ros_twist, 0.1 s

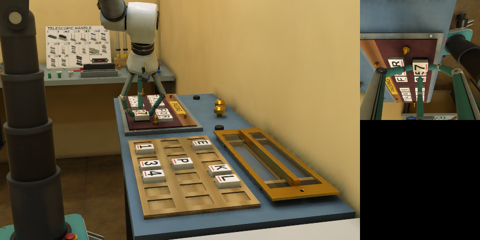R 319 -160 47, 6 40 -91, -77 60 21, 39, tips 0 -28 200, 25 16 200, -18 10 198. Base. Camera 26 -1263 360, 34 90 -29, 94 -35 0

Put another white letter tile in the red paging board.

twist: {linear: {x: 0.000, y: 0.000, z: 0.000}, angular: {x: 0.00, y: 0.00, z: 0.00}}
gripper: {position: 0.024}
thumb: {thumb_x: 0.000, thumb_y: 0.000, thumb_z: 0.000}
index: {index_x: 0.000, index_y: 0.000, index_z: 0.000}
middle: {middle_x: 0.000, middle_y: 0.000, middle_z: 0.000}
cmd_vel: {linear: {x: 0.000, y: 0.000}, angular: {z: 0.00}}
